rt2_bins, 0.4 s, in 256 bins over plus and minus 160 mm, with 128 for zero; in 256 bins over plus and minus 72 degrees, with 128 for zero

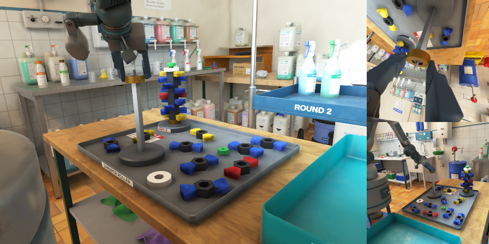R 563 124 250, 57 38 -73, -56 83 -1, 49. Camera 15 -298 303, 87 41 -28, 41 -91 -4

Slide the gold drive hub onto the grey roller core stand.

0 129 128 72 128 128 128 145
